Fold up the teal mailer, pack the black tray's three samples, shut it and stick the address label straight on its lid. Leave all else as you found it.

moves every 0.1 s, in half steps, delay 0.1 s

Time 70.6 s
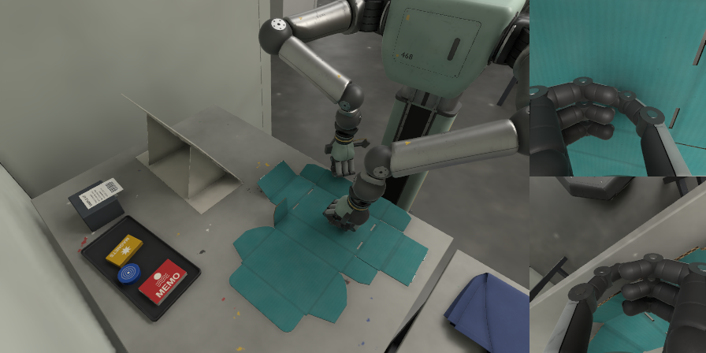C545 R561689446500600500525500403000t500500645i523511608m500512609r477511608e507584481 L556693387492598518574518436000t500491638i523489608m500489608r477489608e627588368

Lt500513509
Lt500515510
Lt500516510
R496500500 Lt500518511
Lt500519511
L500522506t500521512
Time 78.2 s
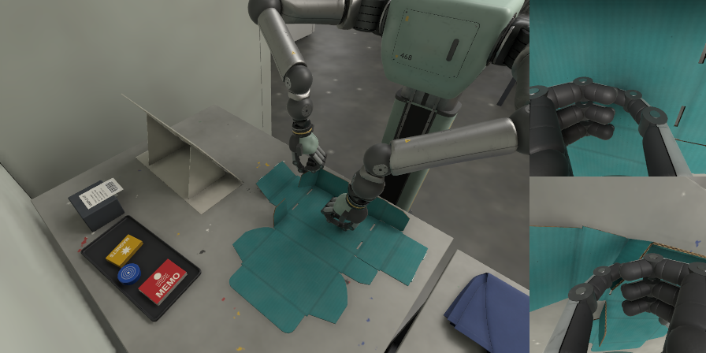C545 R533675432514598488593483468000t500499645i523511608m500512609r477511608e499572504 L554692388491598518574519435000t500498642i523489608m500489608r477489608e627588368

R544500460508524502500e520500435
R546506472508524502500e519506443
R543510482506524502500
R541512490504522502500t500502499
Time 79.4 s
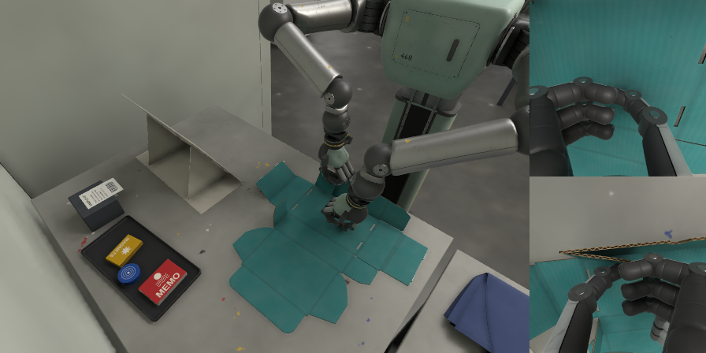C545 R552679425507600494576491436000t500501645i523511608m500512609r477511608e507575481 L555692388491598518574519435000t500498642i523489608m500489608r477489608e627588368

R470478470496482498500
R472476464496484498500
R476468465496488498500
R477454475498490498500t500499500e502466506
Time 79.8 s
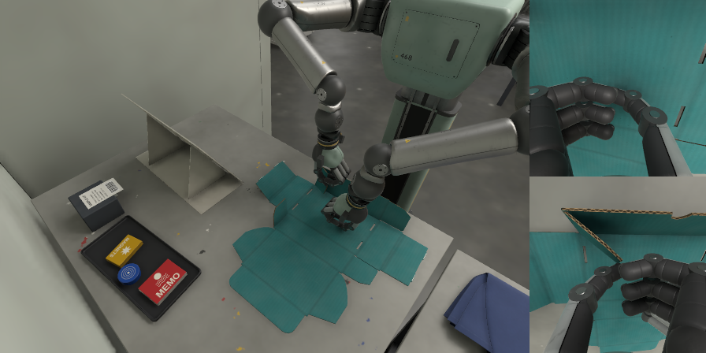C545 R546674419509599492583488446000t500501645i523511608m500512609r477511608e506573482 L555692388491598518574519435000t500498642i523489608m500489608r477489608e627588368

R479440489498490500500e501460512
R478432497498492500500e499460520
R484448501e499468518
R492476500
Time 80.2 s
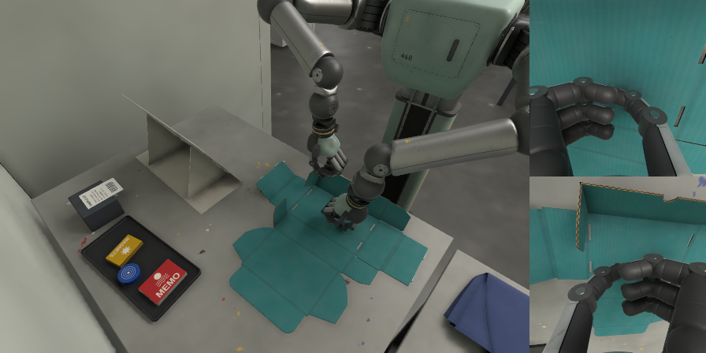C545 R542661417510599491586487451000t500500645i523511608m500512609r477511608e506565485 L555692388491598518574519435000t500498642i523489608m500489608r477489608e627588368

hold
hold
hold
R482494491494510502500 L510504499
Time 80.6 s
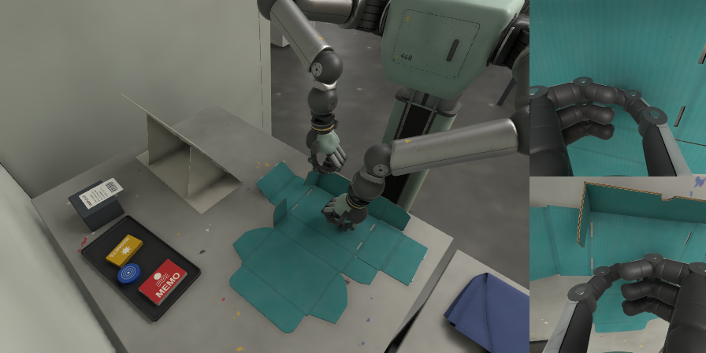C545 R541659417510599491586487451000t500500645i523511608m500512609r477511608e506563486 L555692388491598518574519435000t500498642i523489608m500489608r477489608e627589368

R465488480488520503500 L510468497
R463494476488524503500 L516442493498500496500e511460491
R473508474488524503500 L526426495498504500500t500522504e525450483
R493532476490516503500 L553430491496512506500t500487496e556452471
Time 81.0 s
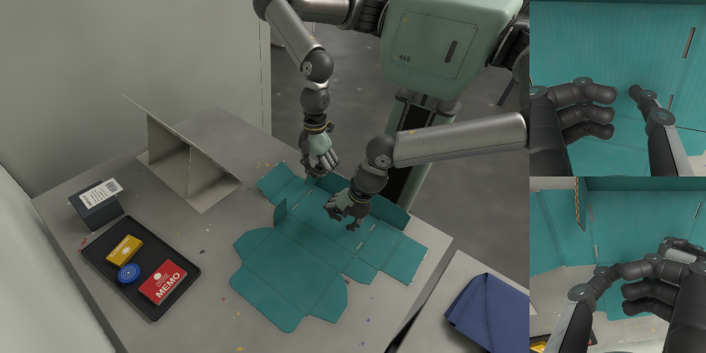C545 R534659412507598483579484441000t500500645i523511608m500512609r477511608e505563490 L556683387492598518574518435020t500526653i523489608m500489608r477489608e629584366

R509552476494510504500 L577444486496520508500t500479494e578462466
R519562477 L587456483496524508500t500473492e590468467
R521562481 L587460481496524508500t500483494e590474475
R517558487 L587460481496524508500t500488496e593472481
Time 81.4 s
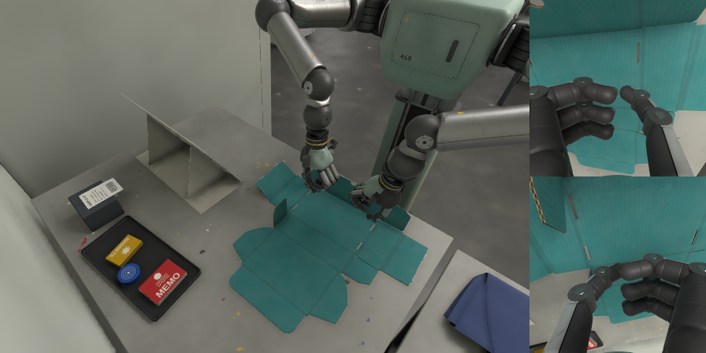C545 R536670406504598479575483436000t500500645i523511608m500512609r477511608e505570485 L572671384489598516562519424002t500509648i523489608m500489608r477489608e645574360

R512554495 L587460485496524508500
R506548498 L587460487496524508500
R504542500 L587466491496524508500t500498499
R502540502 L575498512498520508500
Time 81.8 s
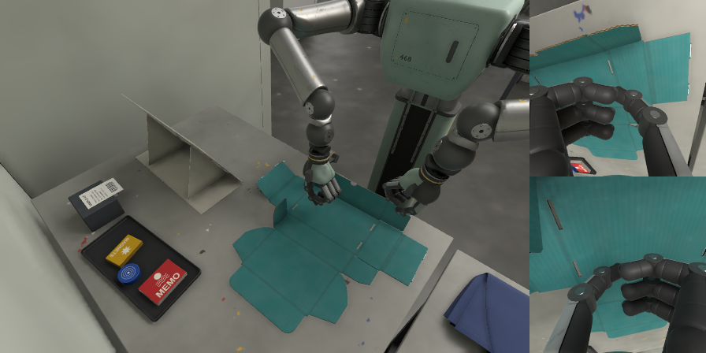C545 R538681405504598479575483436000t500500645i523511608m500512609r477511608e507577480 L591662380485598515546520413000t500501646i523489608m500489608r477489608e668569356

R502540502 L562534535500516506500
R498534502 L545558553500512504500e526530497
R498528504 L531566560500508504500e506532496
R500524504 L527570562500506502500
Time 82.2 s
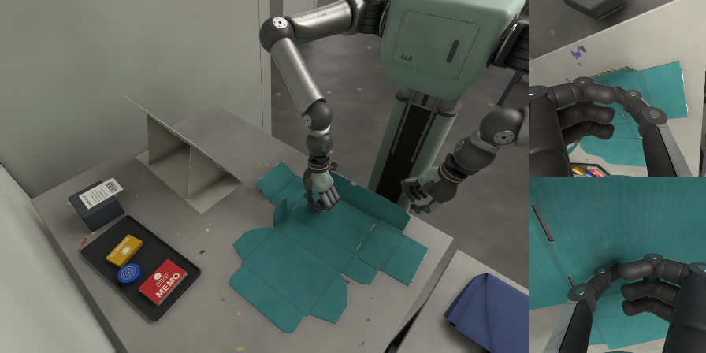C545 R538689404504598479575483436000t500500645i523511608m500512609r477511608e507583479 L604670388482597516535521409000t500500645i523489608m500489608r477489608e682573356

R502524504 L523568553502504502500
R504530502 L504564532502504502500
R506534500t500496504 L485558509
R506530500t500494506 L484534499500500502500
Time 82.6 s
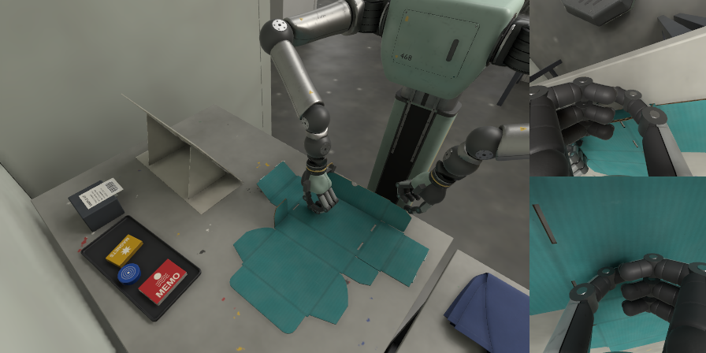C545 R537692405504597478575482436000t500508638i523511608m500512609r477511608e507585479 L606685398481597517531522408000t500500645i523489608m500489608r477489608e680582356

Rt500488510
Rt500486511 L500500498
Rt500485512
Rt500484512 L500500498
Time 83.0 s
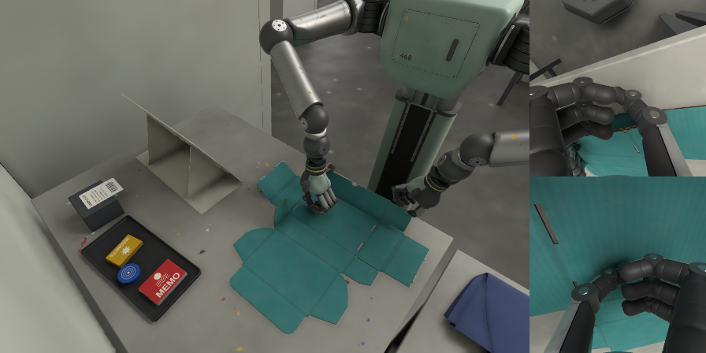C545 R537692405504597478575482436000t500510638i523511608m500512609r477511608e507585480 L605688398480597517531522408000t500500645i523489608m500489608r477489608e677585356

Rt500483512
Rt500479513
Rt500482512 L498500496
Rt500480512
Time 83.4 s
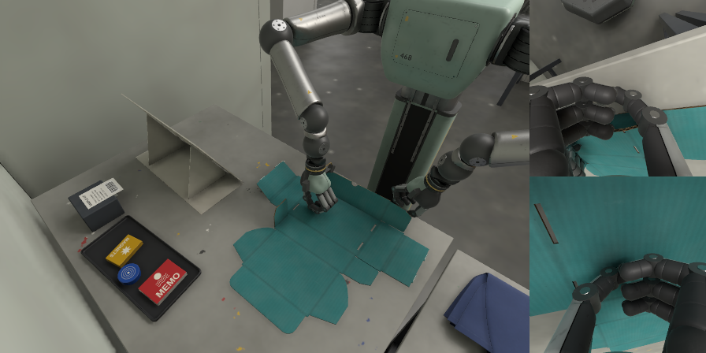C545 R537691405505597477575482436000t500510639i523511608m500512609r477511608e507585480 L605688398480597517531522408000t500500645i523489608m500489608r477489608e678585356

Rt500479513
Rt500477513
Rt500475513
Rt500474514 L502494492
Rt500472514 L503484478500502500500
Rt500471514 L498478466
